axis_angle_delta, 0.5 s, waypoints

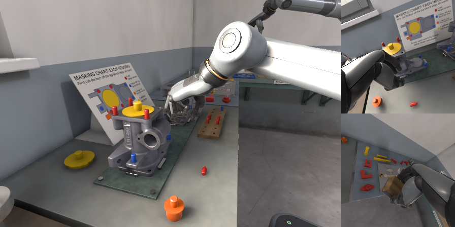R 519 -360 380, 0 -1 -100, 94 -34 0, 42, tips 16 15 124, 26 73 124, 6 73 124, -15 73 121. L 451 439 181, 16 -27 -95, -89 -46 -1, 24, tips 17 -27 124, 25 -67 125, 6 -67 124, -13 -40 67. Base. Camera 197 835 367, 57 -74 -36, -80 -61 -2

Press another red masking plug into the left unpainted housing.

right position: 0.0 0.0 0.0; gripper: 2.7; thumb: 0.2 3.5 -0.9; index: -0.3 -1.9 -0.5; middle: 0.1 -1.0 -0.3; ring: 0.2 -0.5 -0.1
left position: -5.0 0.7 -8.8; rotation: -0.93 -0.11 0.36 18.8; gripper: 2.4; thumb: 0.0 0.0 0.0; index: 0.0 0.1 0.1; middle: 0.0 0.1 0.0; ring: 0.0 0.0 0.0
base: 0.0 0.0 0.0
